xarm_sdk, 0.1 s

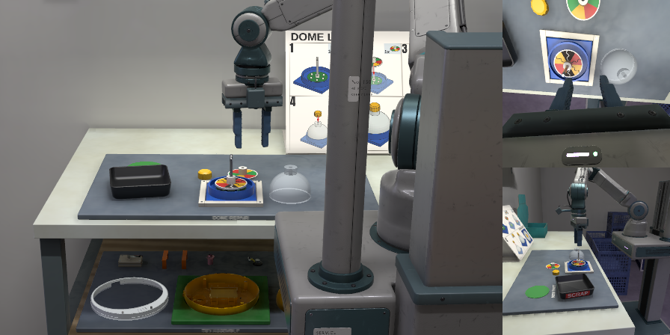R 471 241 128, 0 0 -100, 14 -99 0, 42. Base. Camera -1091 332 627, 94 -5 -33, -5 -100 1
arm.set_servo_cartesian([470.8, 241.5, 127.5, -180.0, 0.1, 7.8])
arm.set_gripper_position(322)
base.move(0.0, 0.0, 0.0)

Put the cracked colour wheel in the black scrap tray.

arm.set_servo_cartesian([472.5, 269.8, 113.1, -180.0, 0.1, 7.8])
